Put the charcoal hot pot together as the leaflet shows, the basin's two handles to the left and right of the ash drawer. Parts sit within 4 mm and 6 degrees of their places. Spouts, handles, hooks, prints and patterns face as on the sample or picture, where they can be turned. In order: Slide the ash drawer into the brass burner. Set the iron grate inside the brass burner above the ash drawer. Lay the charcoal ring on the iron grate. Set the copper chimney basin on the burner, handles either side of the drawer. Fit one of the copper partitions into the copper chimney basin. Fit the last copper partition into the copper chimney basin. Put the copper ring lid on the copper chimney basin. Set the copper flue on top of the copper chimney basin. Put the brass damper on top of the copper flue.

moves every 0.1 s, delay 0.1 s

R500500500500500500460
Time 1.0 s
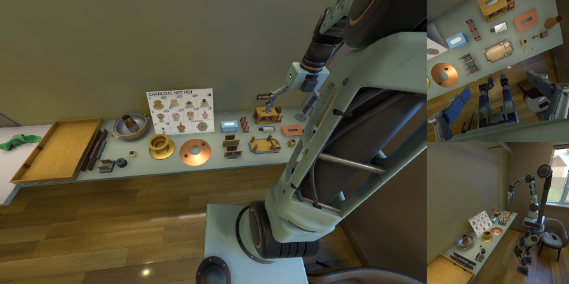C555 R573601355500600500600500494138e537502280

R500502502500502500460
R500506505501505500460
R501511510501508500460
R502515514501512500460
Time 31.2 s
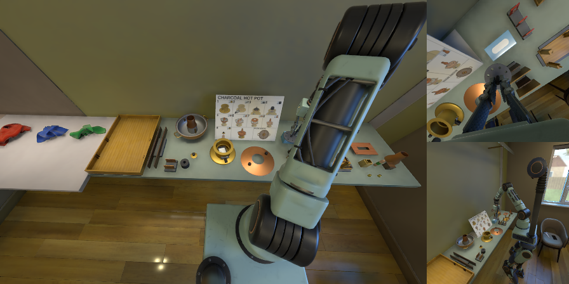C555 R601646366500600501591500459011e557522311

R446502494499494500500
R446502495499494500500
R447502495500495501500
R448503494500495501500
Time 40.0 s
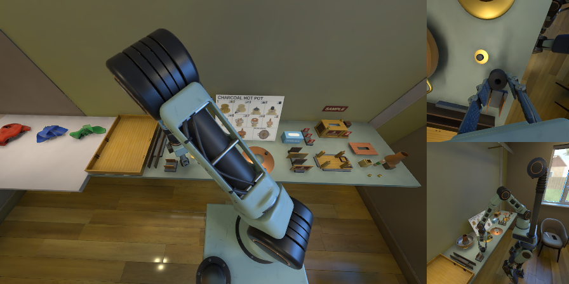C555 R459671339499600500547500412047e480529295

R524482509500490499500
R534484513500487500500
R540483515500484500500
R543481516500482500500
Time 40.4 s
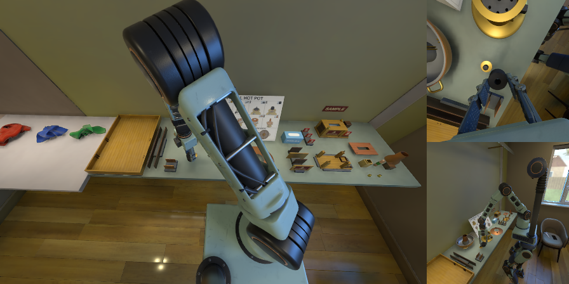C555 R471663343500600500561500421047e488522295

R545481516500481499500
R545482516500482499500
R544483515500482500500
R543486515499482500500
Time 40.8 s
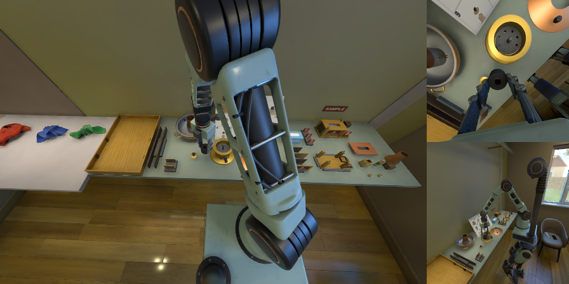C555 R490655350500600500580500441047e503516297

R543488516500482499500
R537493514500485499500
R531496511500487499500
R523500509500490499500
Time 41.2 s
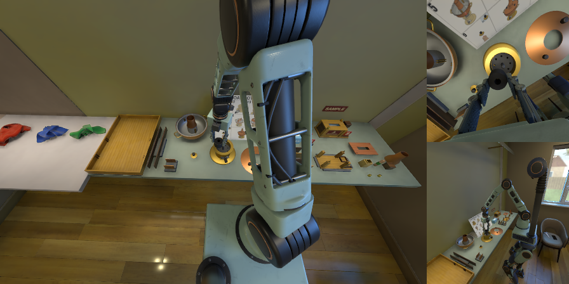C555 R508650357500600500593500463047e514513300

R514503506500494500500
R507504502
R502502500501499500500
hold
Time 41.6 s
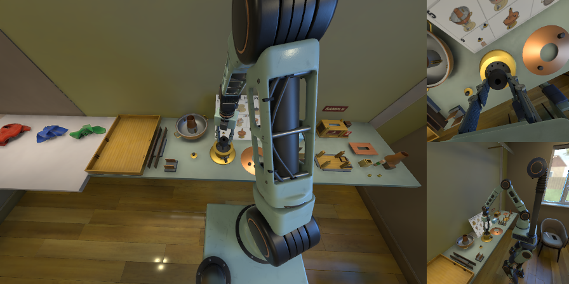C555 R513651359500600499595500470047e518514302

hold
hold
R500505500499500500500
R500512500
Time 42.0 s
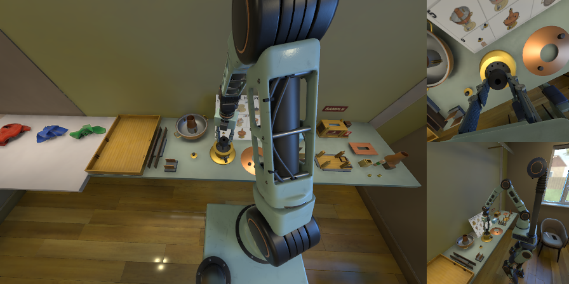C555 R513652359500600500596500471047e518514302

R500517500
R500520500
R499521500
R499521500
